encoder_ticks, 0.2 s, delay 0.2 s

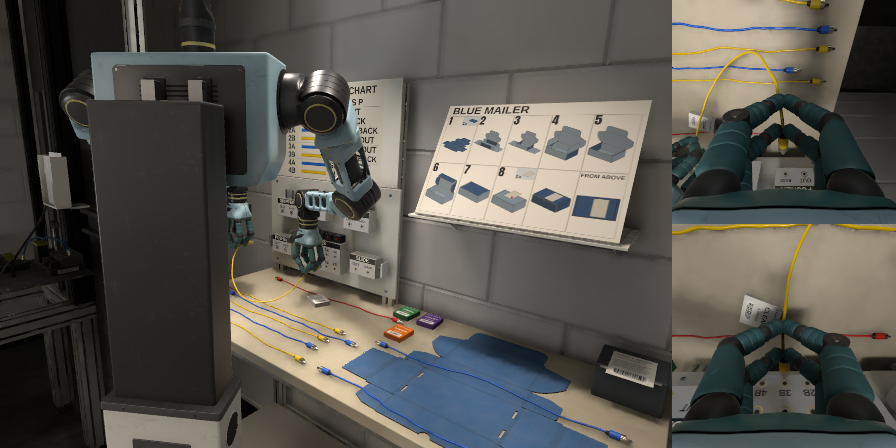R joints 38 17 -52 68 38 -84 -20, 505 -130 106, 1 0 -100, 55 83 0, 0, tips 19 -6 129, 19 4 129, -19 6 129, -19 -8 130. L joints 36 9 -39 75 28 -100 -88, 508 99 176, 0 1 -100, 55 83 1, 0, tips 19 5 131, 19 -5 132, -19 -9 130, -19 6 129. Torso joints 933. Base. Camera -741 -359 520, 97 11 -21, 12 -99 2
2477,2236,1460,2820,2481,1092,1820,0,19,-6,129,19,4,129,-19,6,129,-19,-8,130,2458,2149,1601,2907,2365,915,1041,0,19,5,131,19,-5,132,-19,-9,130,-19,6,129,933,0,0,2048

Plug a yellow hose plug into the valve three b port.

2505,2219,1472,2737,2496,1121,1775,0,19,5,123,19,-14,119,-19,-12,119,-19,13,118,2457,2150,1601,2907,2365,916,1041,0,19,-12,122,19,21,116,-19,11,119,-19,-12,119,933,0,0,2048
